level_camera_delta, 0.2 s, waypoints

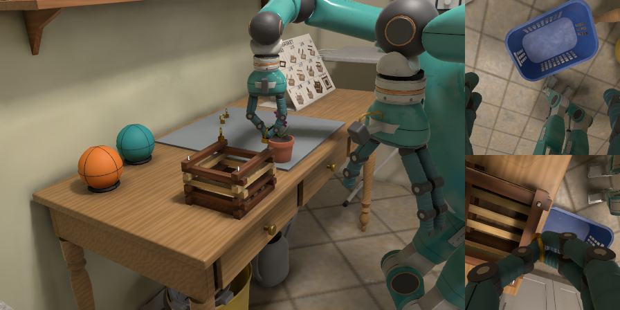R 68 330 931, 0 100 1, 99 0 -17, 0, tips 0 -6 144, 12 6 146, -12 6 146. L 206 294 516, 0 100 0, -50 0 87, 126, tips 0 75 145, 12 -74 147, -12 -74 147. Base. Camera 514, -2 39 92, 100 5 0

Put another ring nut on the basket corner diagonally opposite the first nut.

R478502465500469500500t500519489i500482490m500483491 L500500500500500500500
